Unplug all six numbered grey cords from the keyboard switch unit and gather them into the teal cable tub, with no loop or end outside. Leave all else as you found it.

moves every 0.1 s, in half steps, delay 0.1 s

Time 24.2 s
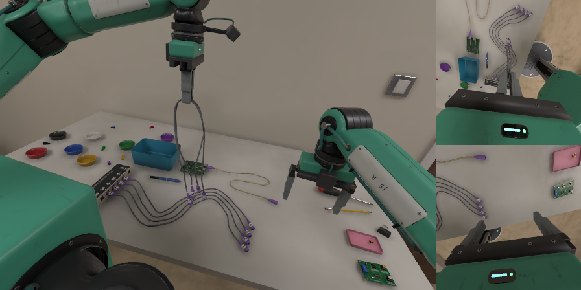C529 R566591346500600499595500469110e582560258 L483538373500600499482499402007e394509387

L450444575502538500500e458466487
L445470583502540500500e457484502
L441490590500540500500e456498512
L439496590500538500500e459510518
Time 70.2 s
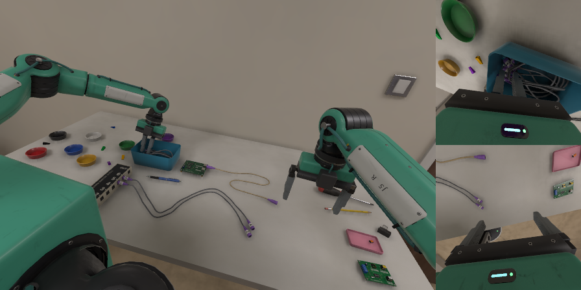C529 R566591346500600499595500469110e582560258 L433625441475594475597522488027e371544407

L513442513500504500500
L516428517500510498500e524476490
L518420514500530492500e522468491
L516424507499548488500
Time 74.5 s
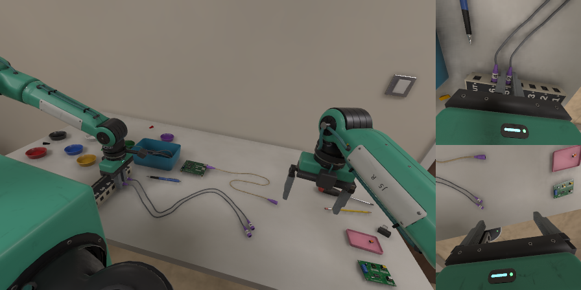C529 R566591346500600499595500469110e582560258 L425633394500600501476500403012e338545404

L526498490
L534500486
L529502485
L518502488
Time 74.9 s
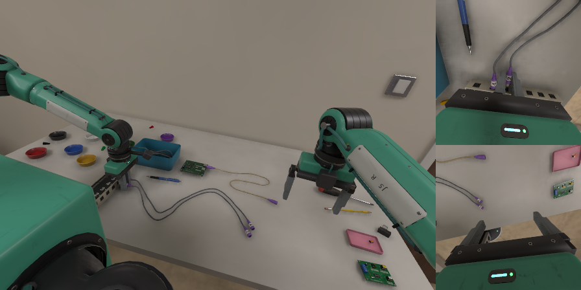C529 R566591346500600499595500469110e582560258 L430633392500600501476501403012e343545406

L504500493
hold
hold
hold
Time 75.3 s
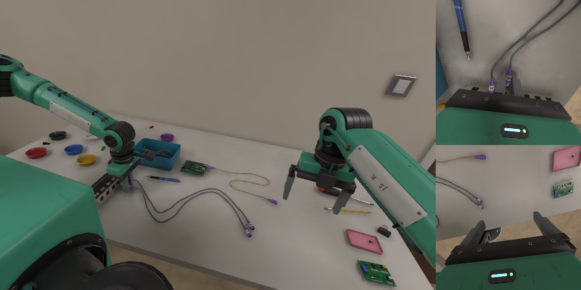C529 R566591346500600499595500469110e582560258 L432634391500600500476501403012e346545406

L500490498500500500510
L498480500500500500507
L495462505
L489452513e479472490
L477462534
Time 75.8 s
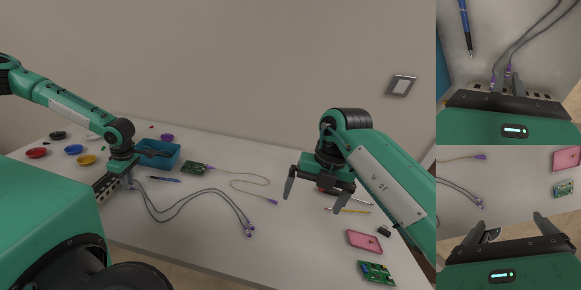C529 R566591346500600499595500469110e582560258 L432629392500600500476500403019e345544406

L467484553
L473510543
L486530520
L497538505
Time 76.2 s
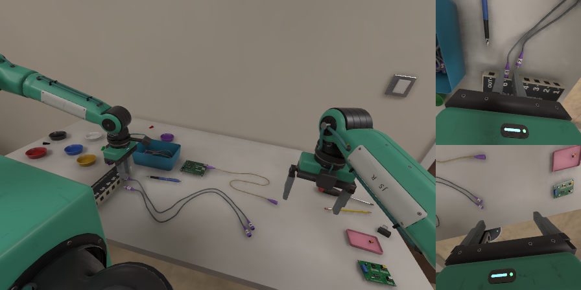C529 R566591346500600499595500469110e582560258 L427626400500600500476500403019e338542404

L500538498
L498522499
hold
hold
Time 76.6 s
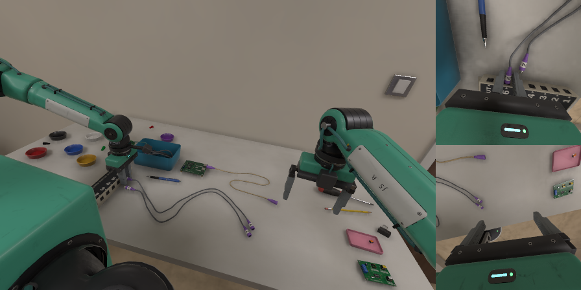C529 R566591346500600499595500469110e582560258 L427633401500600500476500403019e339546405

hold
L500498498500500500481
hold
hold
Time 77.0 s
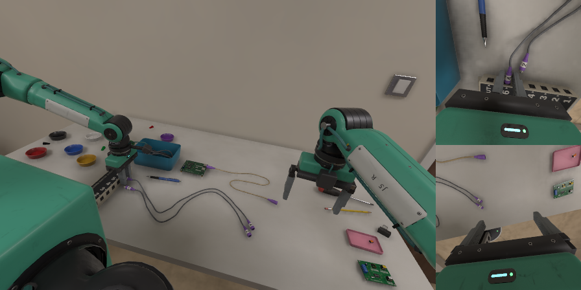C529 R566591346500600499595500469110e582560258 L427633401500600500476500403012e339546405

hold
hold
L501500498
L507500496
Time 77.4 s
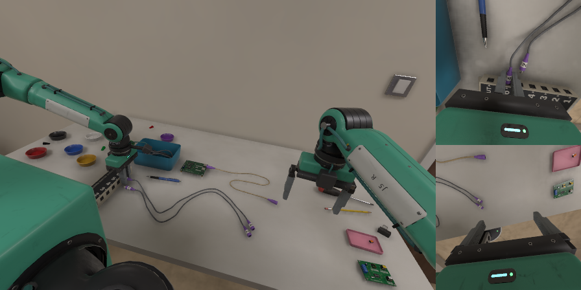C529 R566591346500600499595500469110e582560258 L427633401500600500476500403012e339546405

L519500494e524496505
L530500489
L535500484
L527502483
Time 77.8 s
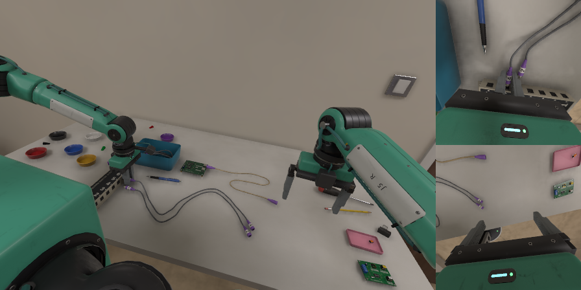C529 R566591346500600499595500469110e582560258 L431633399500600500476500403012e343546406

L512500491
hold
L498498499
hold
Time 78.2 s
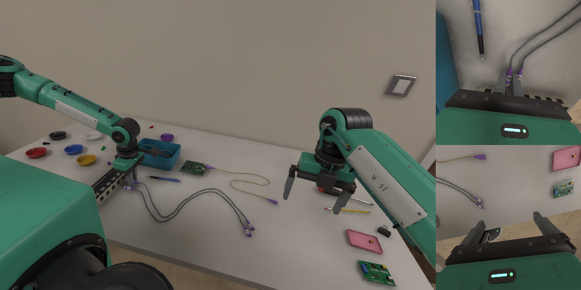C529 R566591346500600499595500469110e582560258 L434634398500600500476500403012e347546406

hold
hold
hold
hold
